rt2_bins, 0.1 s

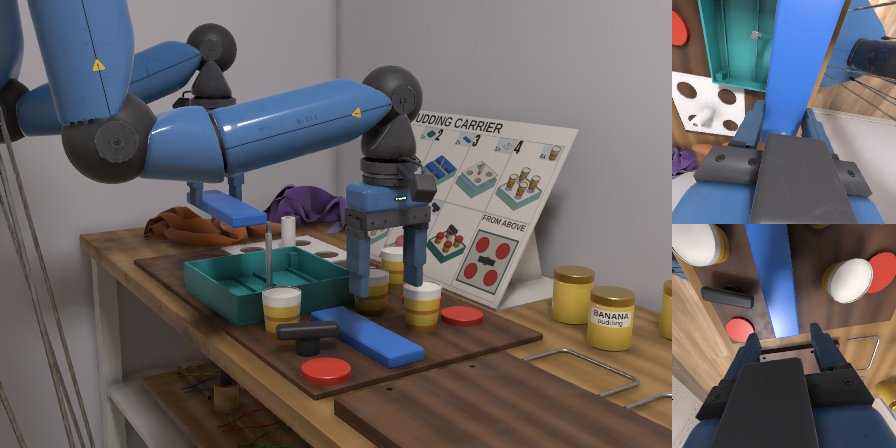R 442 -276 106, 0 1 -100, 100 2 0, 72. L 372 86 159, 0 1 -100, -100 0 0, 55. Base. Camera -97 -1034 393, 51 83 -23, 85 -52 0

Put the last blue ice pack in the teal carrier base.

0 128 128 128 128 128 128 60 128 118 115 128 128 128 128 128 128 128
